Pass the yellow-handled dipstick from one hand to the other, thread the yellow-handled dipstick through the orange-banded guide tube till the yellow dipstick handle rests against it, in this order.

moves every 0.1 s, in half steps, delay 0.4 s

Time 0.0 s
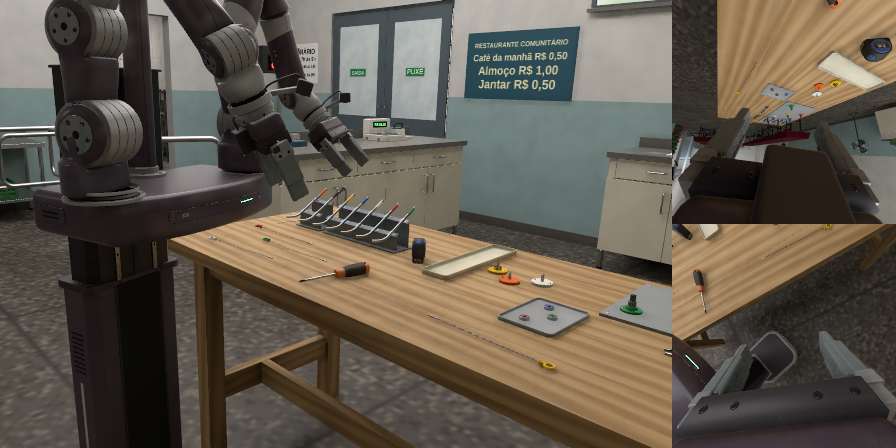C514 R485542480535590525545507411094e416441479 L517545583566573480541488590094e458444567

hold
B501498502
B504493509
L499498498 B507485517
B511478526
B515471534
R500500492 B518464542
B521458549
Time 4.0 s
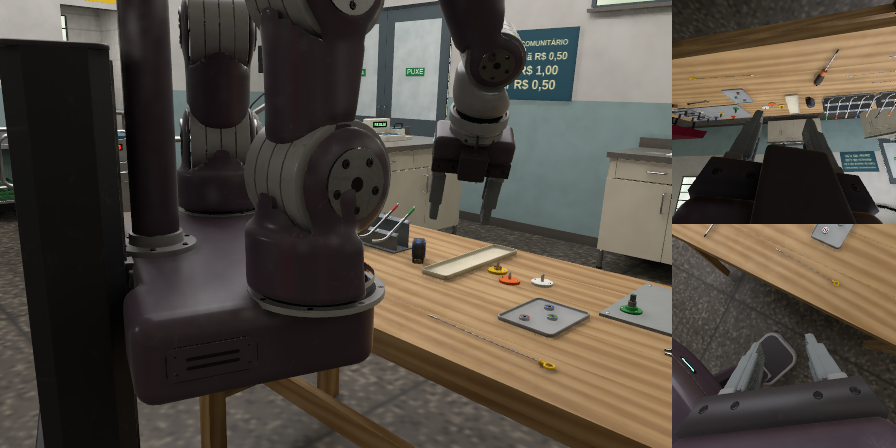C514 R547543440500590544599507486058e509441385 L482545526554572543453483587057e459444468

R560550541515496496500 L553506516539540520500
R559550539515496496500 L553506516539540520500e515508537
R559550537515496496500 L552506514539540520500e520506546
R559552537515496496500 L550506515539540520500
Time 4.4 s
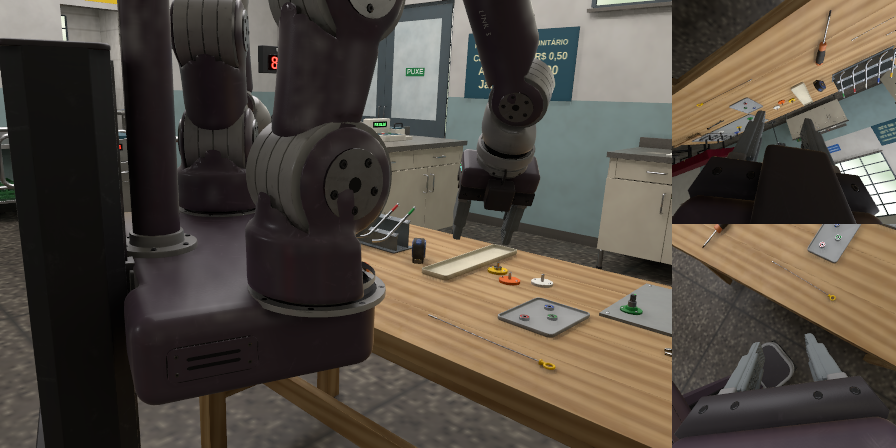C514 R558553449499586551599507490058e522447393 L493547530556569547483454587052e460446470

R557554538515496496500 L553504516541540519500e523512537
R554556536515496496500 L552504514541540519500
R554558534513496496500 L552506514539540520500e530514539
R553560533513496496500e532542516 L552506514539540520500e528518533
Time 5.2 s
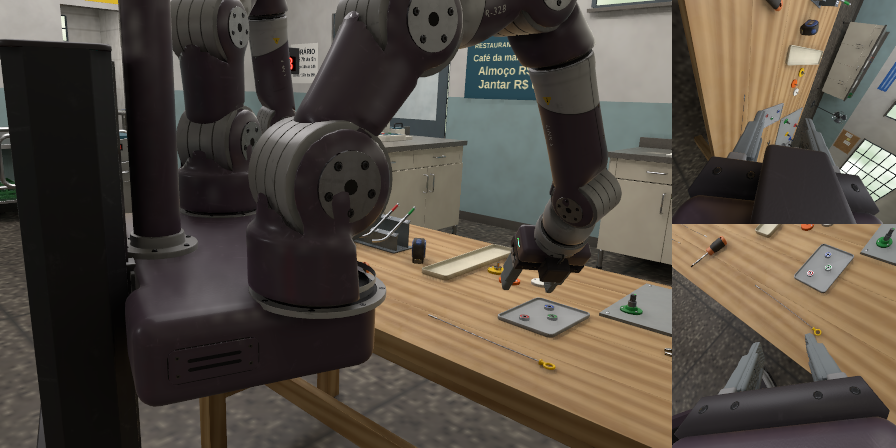C514 R582578466497574567600505499058e551474407 L516551538564560549545420539052e468452485

R548558530513498496500 L549506513539538520500
R543552527512498497500 L547506511537536519500
R535542521510498497500 L543504511534534515500
R523528514508500498500 L529502506524524512500
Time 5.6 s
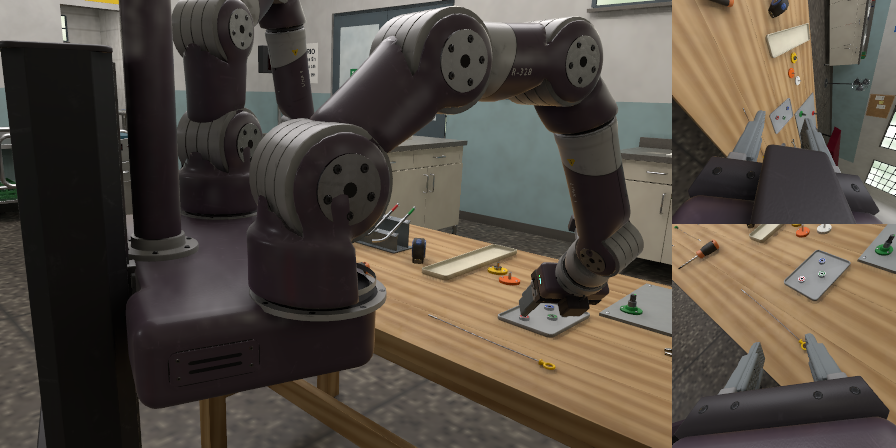C514 R594592473496567574600503503058e561492411 L528553541569556546564423499052e474456490

R513516509506500498500 L518500503514514506500
R506506505 L506498500507508502500
R502500499
L498498499500500500500
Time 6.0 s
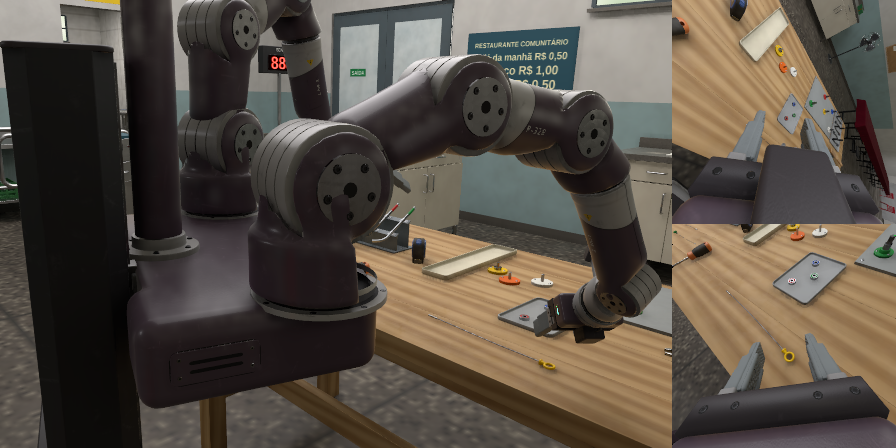C514 R602603479495562578600501506058e567510413 L538554544572555542569437464052e479460494

hold
hold
hold
L499496496
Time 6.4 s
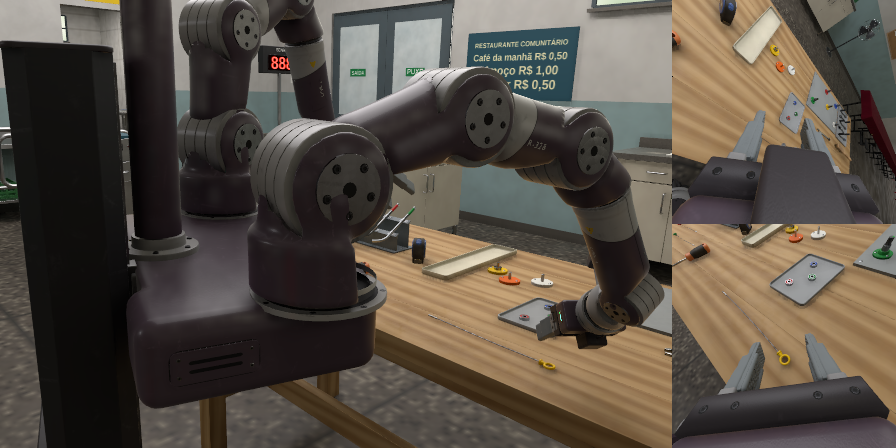C514 R603604480495561579600501506058e568515413 L540554545573554541568440458052e480461495

R498496499
L497496497
hold
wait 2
R498504499499502498479
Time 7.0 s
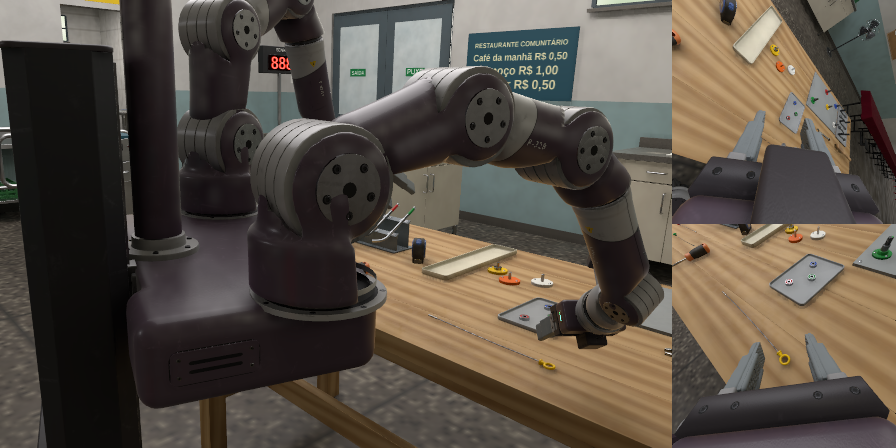C514 R603604480495561579600501506058e568515413 L540554545573554541568440458052e480461494

R496514501
R493528506500502500500
R492542509500504500500
R492546509
R492544509501504498500
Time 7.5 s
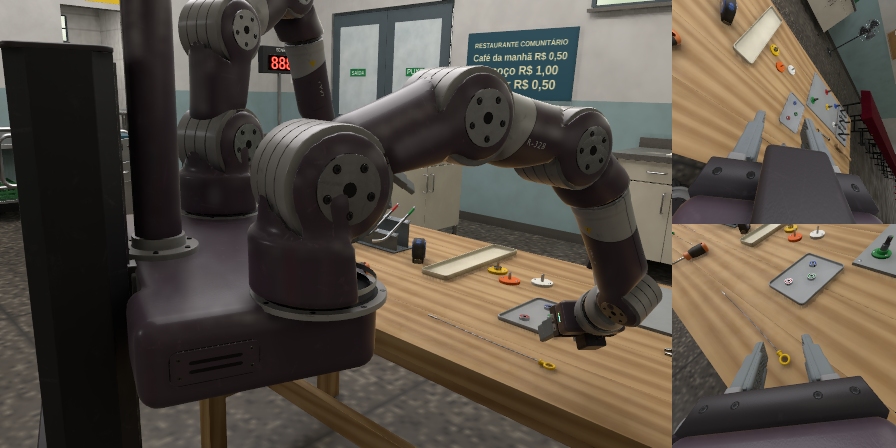C514 R603605480496561579600500505037e568515413 L539554545573554541568440458052e480461494

R493534506501504498500
R495520504500504500500
R496508501
hold
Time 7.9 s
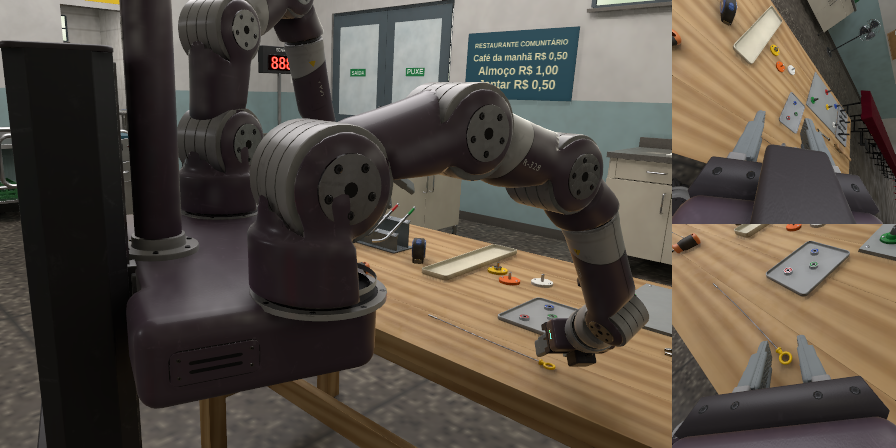C514 R602614482498561579600500503037e567522415 L539554545573555541568440458052e480461494

hold
hold
R499500496
R499502498
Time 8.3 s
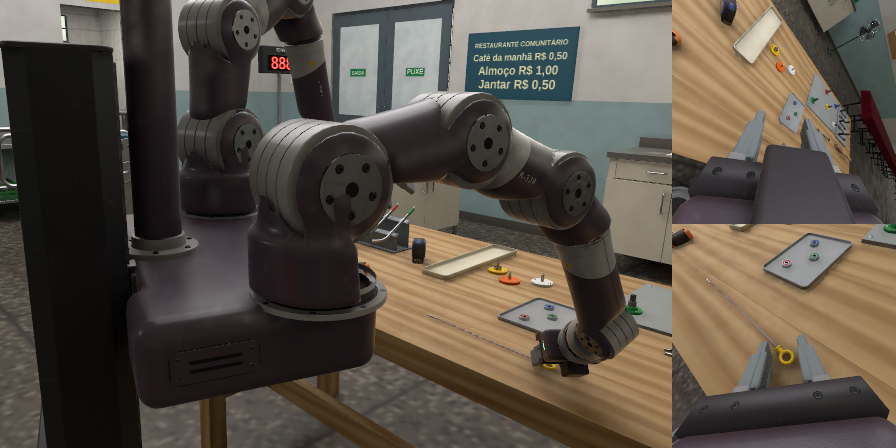C514 R601619483499561579600500501037e566527416 L539554545573554541568440458052e480461494

R498504499
R498506499
R499506498
R499498498
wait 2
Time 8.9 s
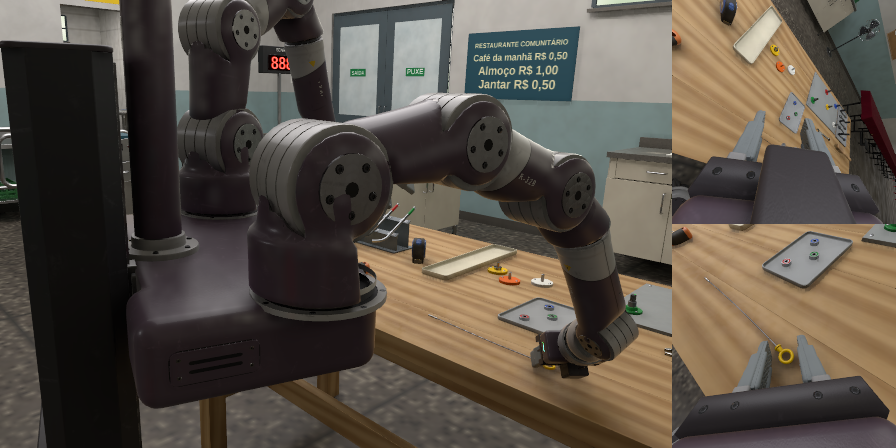C514 R601619483499561579600500501037e566528416 L539554545573554541568440458052e480461494

hold
hold
hold
R498498499500500500463
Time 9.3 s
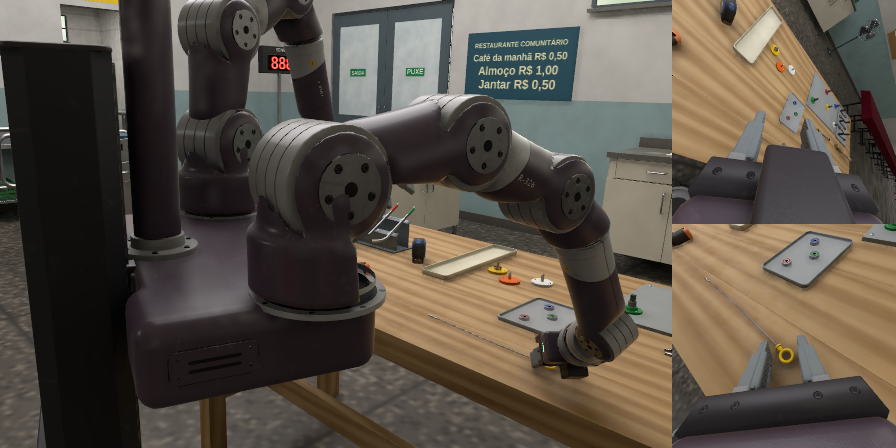C514 R601619483499561579600500501037e566528416 L539554545573554541568440458052e480461494

hold
hold
hold
hold
hold
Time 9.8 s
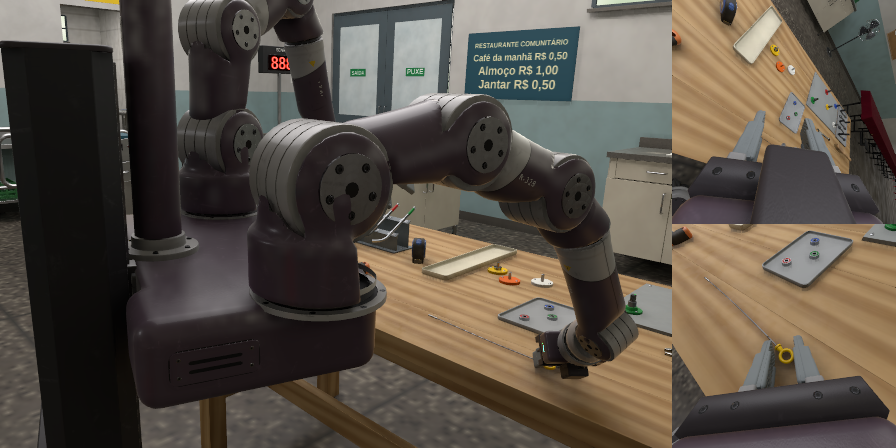C514 R601619483499561579600500501020e566528416 L539554545573554541568440458052e480461494

R499494498 L501498498502502501500
R499488498 L504498499
R498480499 L508500500507506504500
R498470501 L512502499512510507500
R499458502502502499500 L518502499515516508500
R497448503502502501500 L525502499520520511500
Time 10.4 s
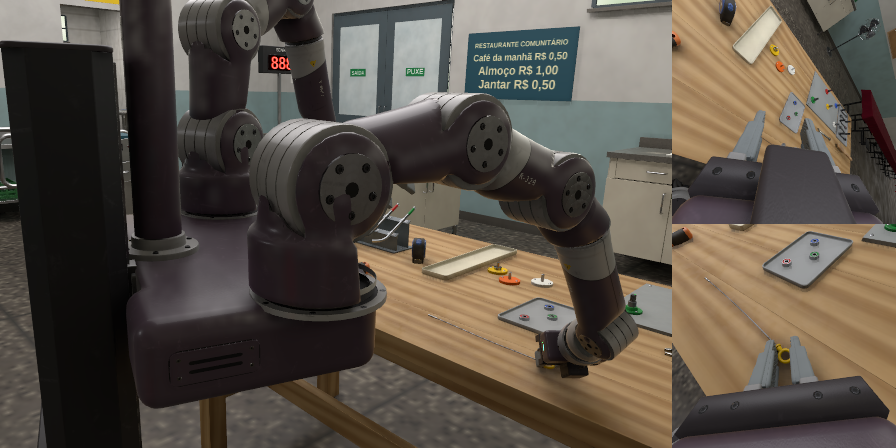C514 R601619483499561579600500501020e566527416 L540554545573555541568441457052e480461494

R496438507501504504500 L532504501525522514500
R495430510501504504500 L536504502528526517500
R494422514501506504500 L540504501530530518500
R490418517502508506500 L540506503533530520500
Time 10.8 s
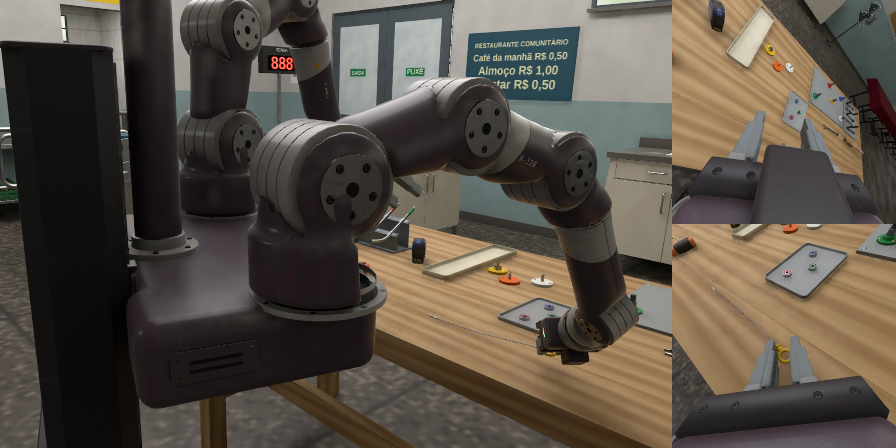C514 R601612484501560580600500499020e566521416 L544555545574555539567449445052e482462495

R490418522502510508500 L540506503533530520500
R491418526503512510500 L542506502533530520500
R488418531503516512500 L542504500533530520500
R487418535503518512500 L542506500533532520500
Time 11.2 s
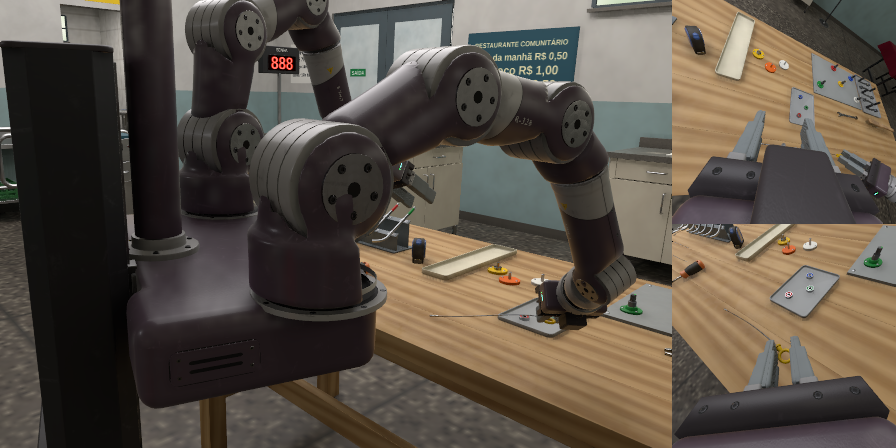C514 R600597487503560580600502495020e564508417 L552557546574556536559472424052e486465496

R485420542506520513500 L540506503532532518500
R483424549506524515500 L540506503532530518500
R481430557505528517500 L540506503533530520500
R480434562506532519500 L542506502533530520500
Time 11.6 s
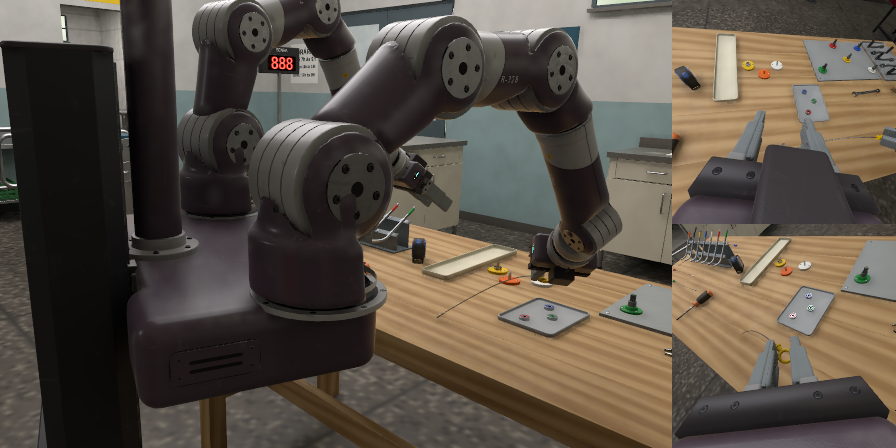C514 R598579493507559580598510484020e558494419 L562558547573559534542501409052e490468497

R479440564508534521500 L540504503532528518500
R479446562508534521500 L536504502530528516500
R479450558506532519500 L532502501525524516500
R481460551505528517500 L527502500522520512500
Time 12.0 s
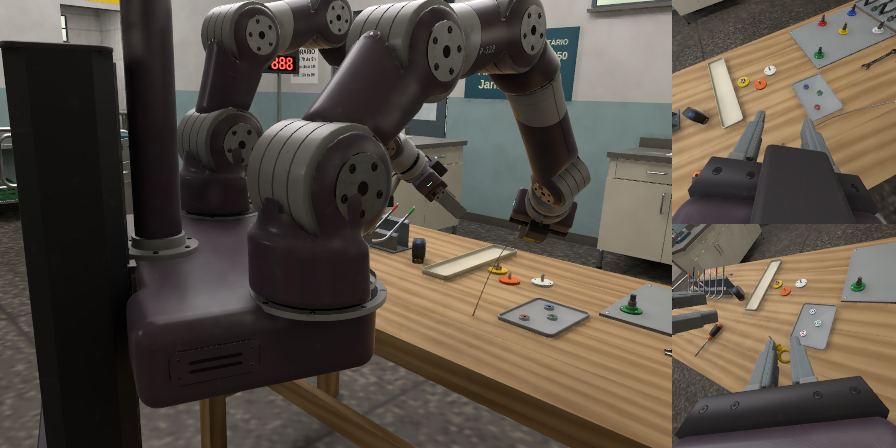C514 R595566503515558580593520469020e550483422 L570560548572562532520525405052e496472498

R484470540504522513500e487498514 L523502500517516510500e502536491
R487476529505516509500e485498519 L516500499512512507500
R492482517504510505500 L508496500509508504500
R496488509501506504500 L505496496
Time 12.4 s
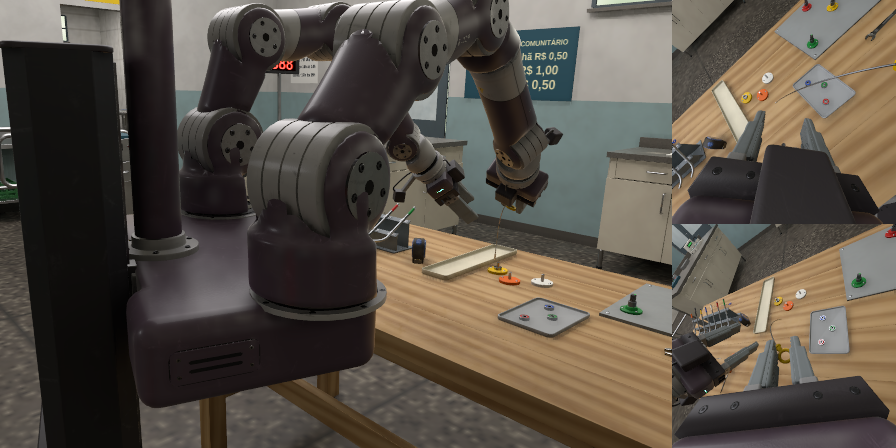C514 R591554517526557578578535448020e541478428 L578562549570565531496546411052e500477498

R497496503 L501502496502502501500
L499498498
hold
hold
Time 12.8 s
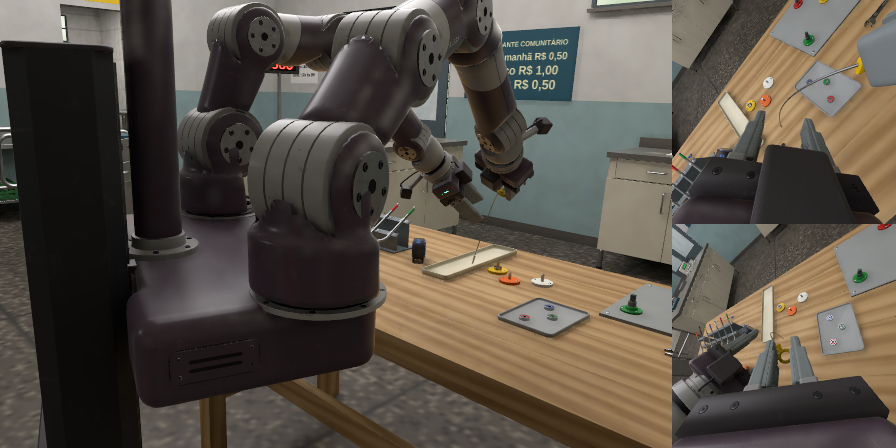C514 R589549524532558575567542439020e537477432 L582562550569565531485555418052e500481497

hold
hold
R498498494
hold
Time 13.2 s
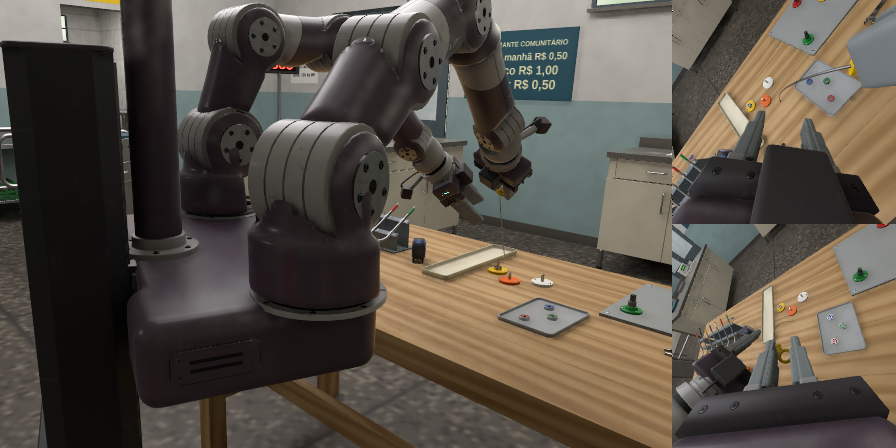C514 R588549525532558575566543439020e537477433 L583563550569566531484555418052e501482497

hold
hold
hold
hold
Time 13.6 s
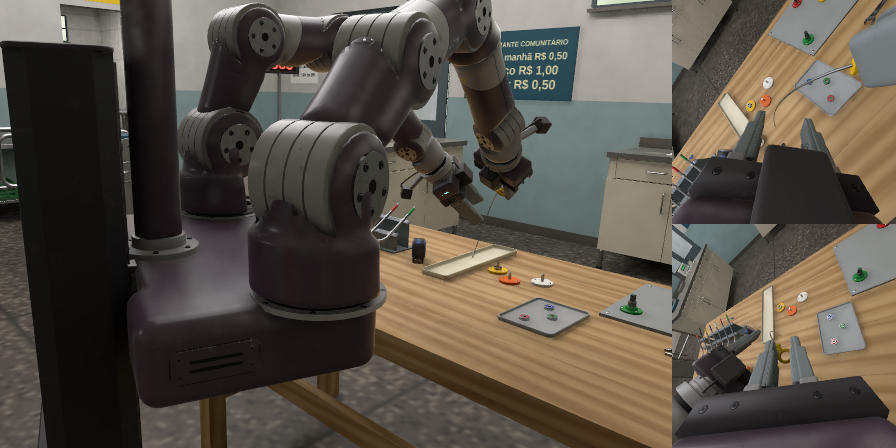C514 R589549525532558575566543439020e537477433 L583563550569566531484555418052e501482497

hold
hold
hold
hold
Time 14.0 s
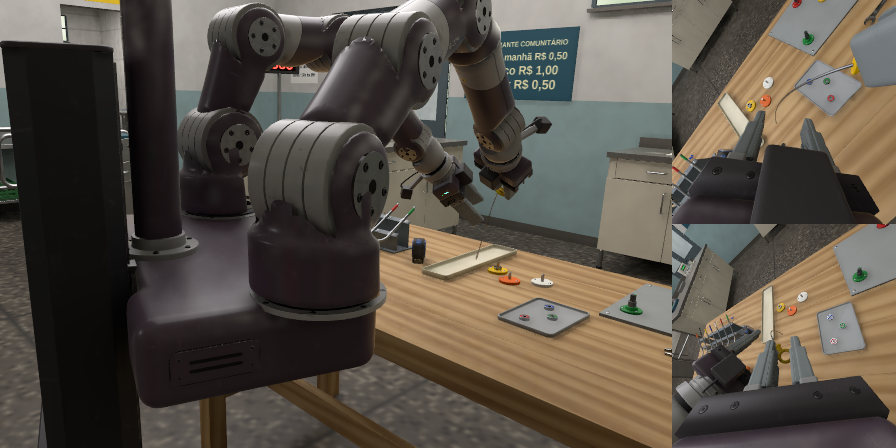C514 R588549525532558575566543439020e537477432 L583563550569566531484555418052e501482497

hold
hold
hold
hold
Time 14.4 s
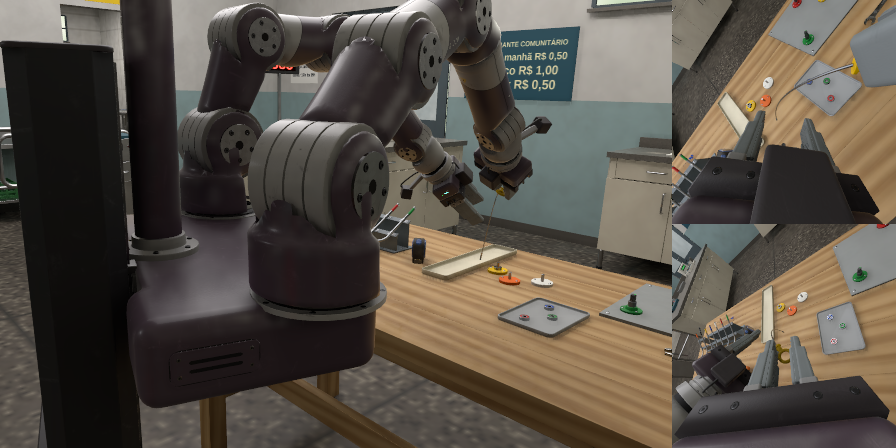C514 R588549525532558575566543439020e537477432 L583563550569566531484555418052e501482497

hold
hold
hold
hold
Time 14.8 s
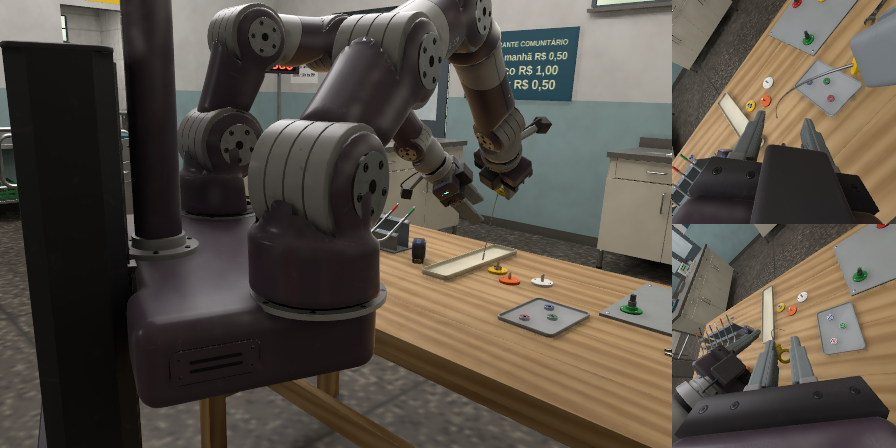C514 R588549525532558575566543439020e537477432 L583563550569566531484555418052e501482497

hold
hold
hold
hold
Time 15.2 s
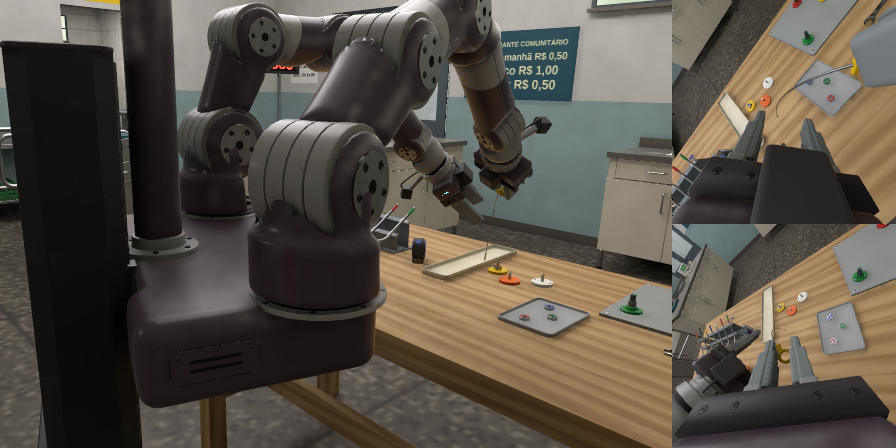C514 R588549525532558575566543439020e537477432 L583563550569566531484555418052e501482497

hold
hold
hold
hold
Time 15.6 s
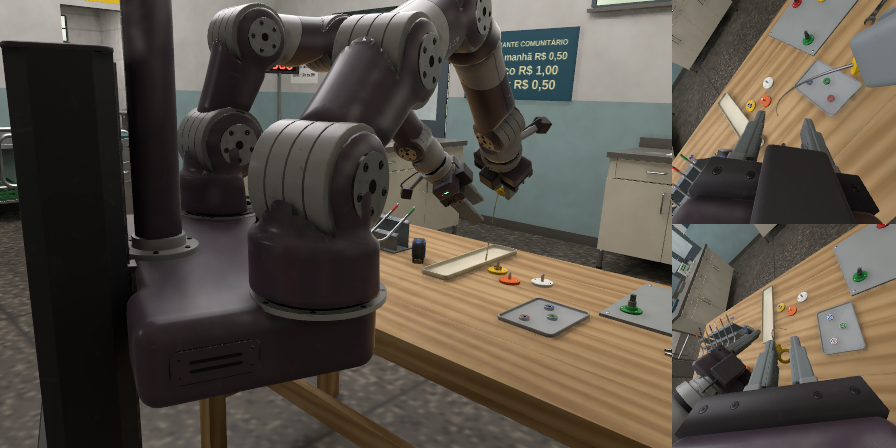C514 R588549525532558575566543439020e537477432 L583563550569566531484555418052e501482497

hold
hold
hold
hold
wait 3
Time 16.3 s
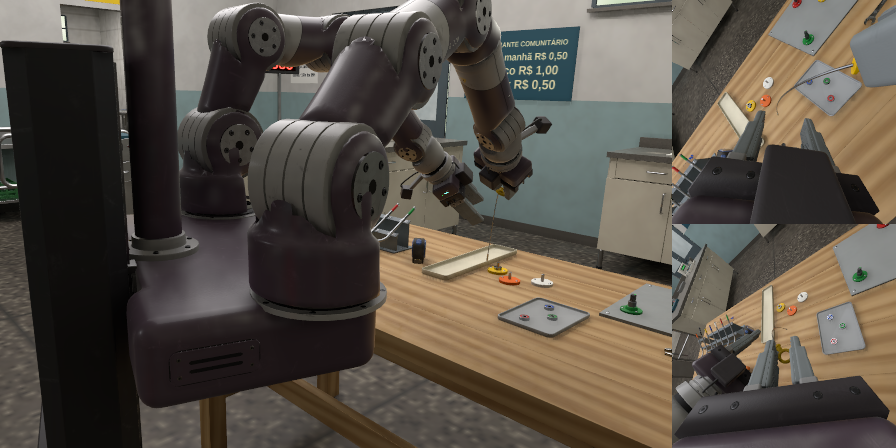C514 R588549525532558575566543439020e537477432 L583563550569566531484555418052e501482497

hold
hold
hold
hold
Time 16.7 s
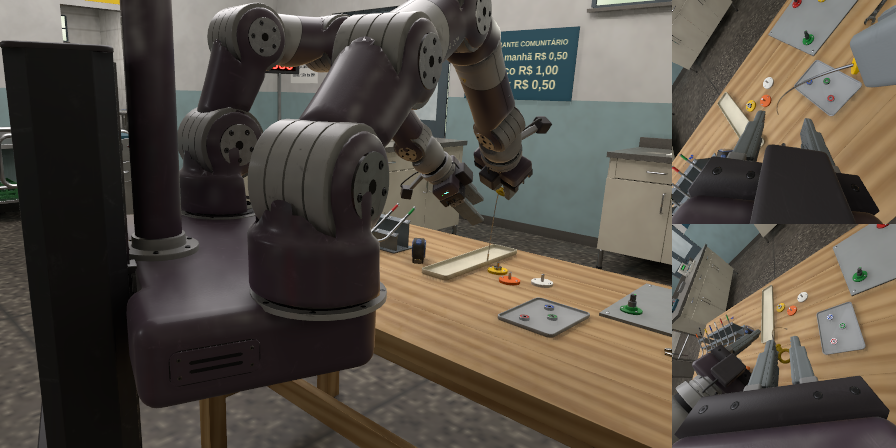C514 R588549525532558575566543439020e537477432 L583563550569566531484555418052e501482497

hold
hold
hold
hold
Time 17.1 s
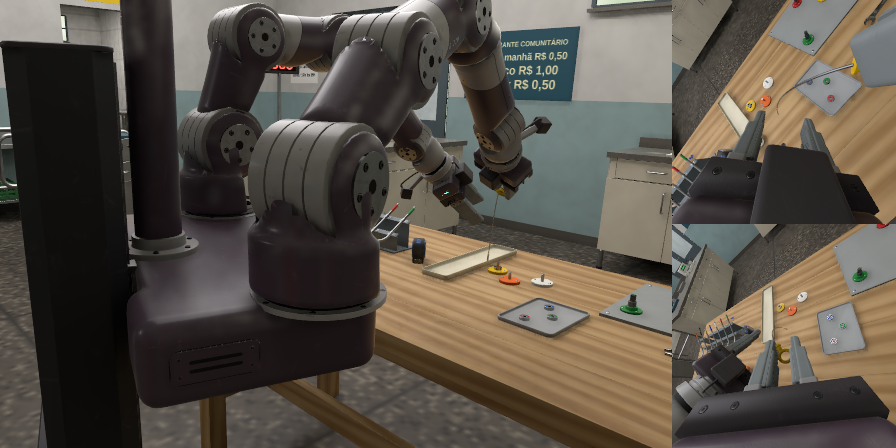C514 R588549525532558575566543439020e537477432 L583563550569566531484555418052e501482497

hold
hold
hold
hold
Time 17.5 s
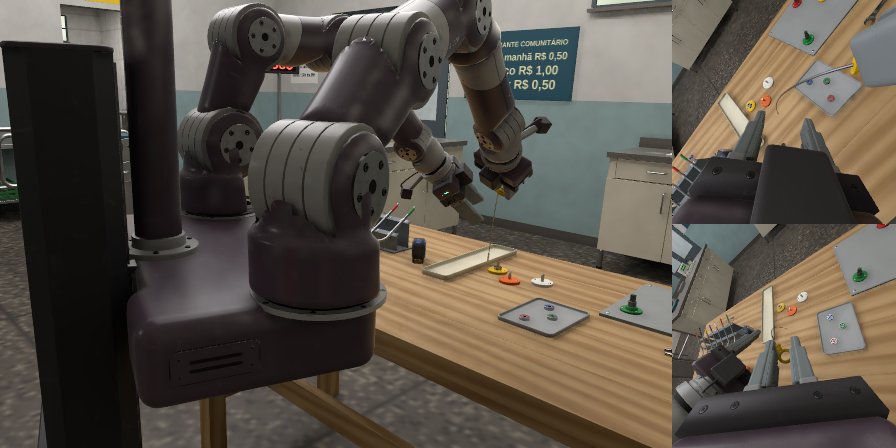C514 R588549525532558575566543439020e537477432 L583563550569566531484555418052e501482497

hold
hold
hold
hold
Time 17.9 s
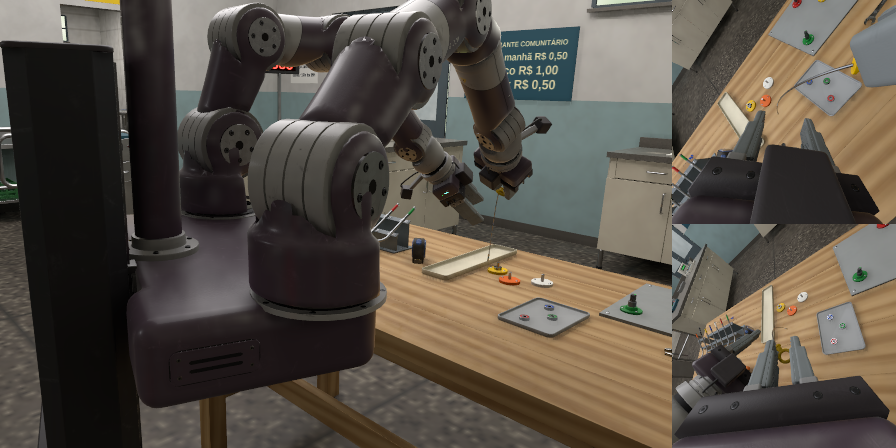C514 R588549525532558575566543439020e537477432 L583563550569566531484555418052e501482497

hold
hold
hold
L507500502
L517506508501500498500
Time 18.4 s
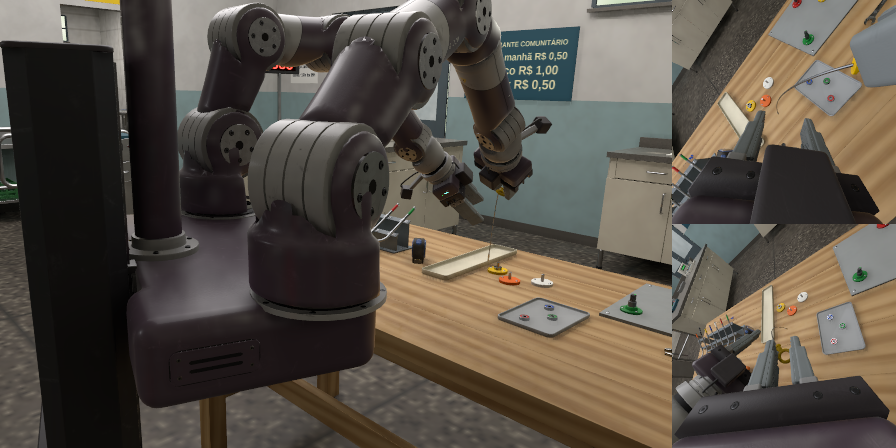C514 R588549525532558575566543439020e537477432 L583563550569566531484555418052e501482497

L531514514503502497500e515542508
Re500502500 L541518519505502494500e520554513
L541522519e525552516
Re502498501 L538522516e527544515
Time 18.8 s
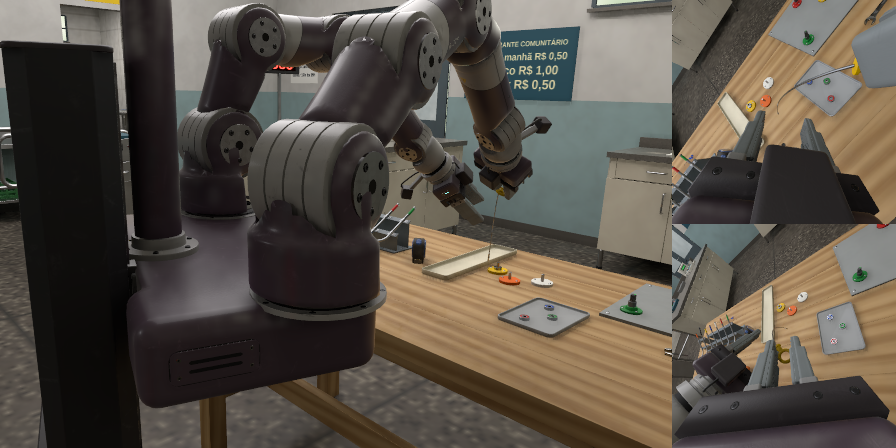C514 R588549525532558575566543439020e537477432 L583563550569566531484555418052e501482497

L528520509
L516512506
L507504502
hold
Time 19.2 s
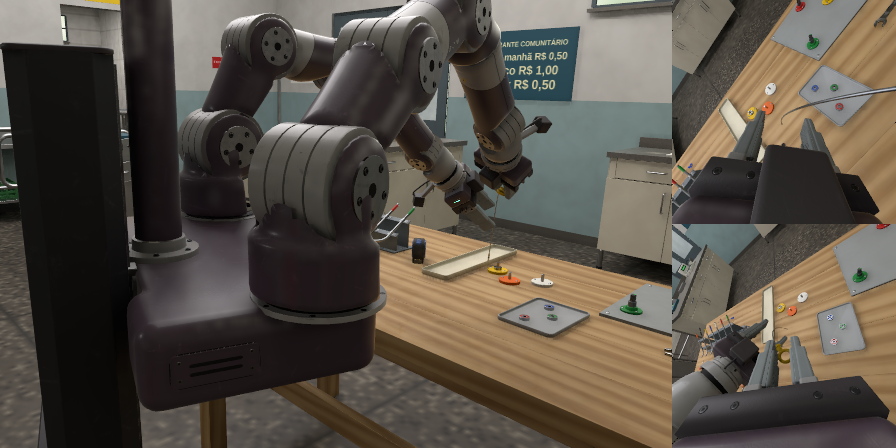C514 R589549525532558575566543439020e537477432 L592567555571563531485557419052e506491500

hold
hold
hold
hold
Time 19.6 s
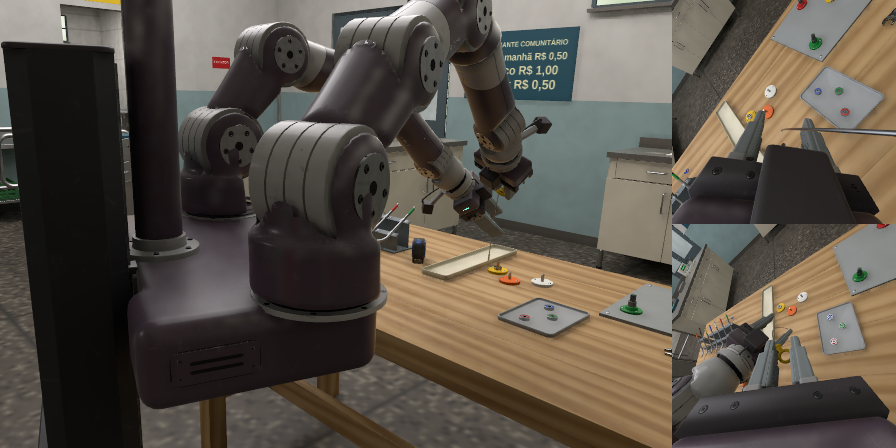C514 R589549525532558575566543439020e537477432 L596571557571563531485557419052e509496502

L499498496500500500460
L499498496500500500460
L499498496502500499460
L497498497502500499481
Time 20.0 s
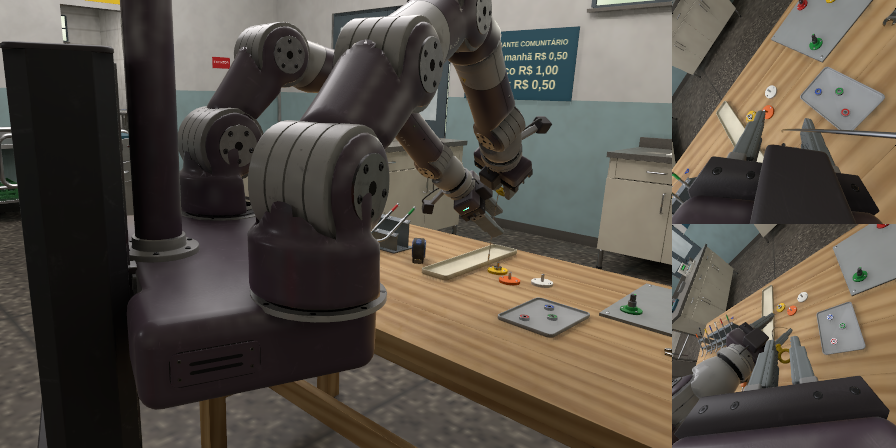C514 R589549525532558575566543439020e537477432 L596571557571563531485557419052e509496502

hold
L499496498
hold
hold
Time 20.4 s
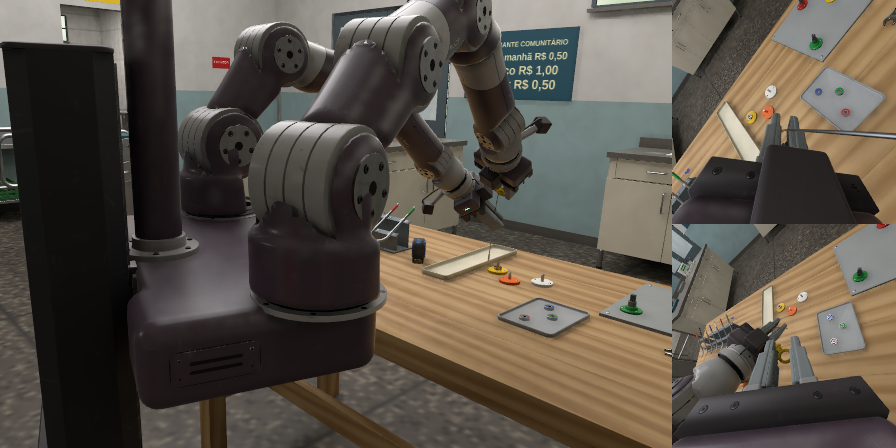C514 R589549525532558575566543439020e537477432 L596571557571563532485558420002e509496502

hold
hold
hold
hold
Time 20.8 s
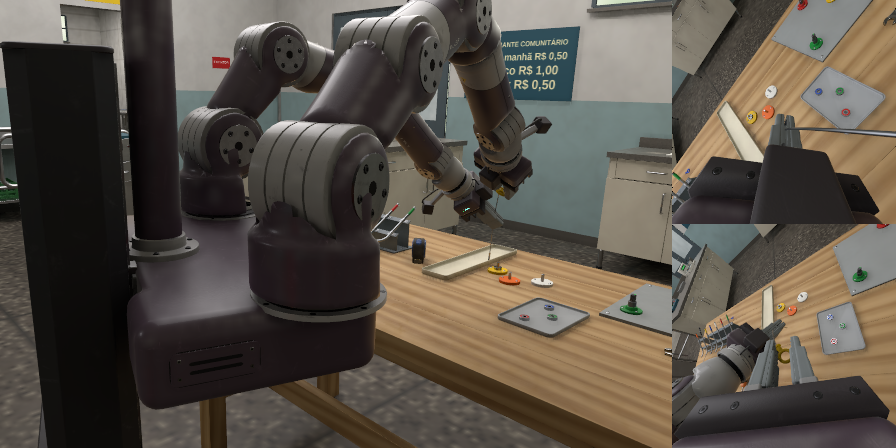C514 R589549525532558575566543439020e537477432 L596571557571563532485558420001e509497502

hold
hold
hold
hold
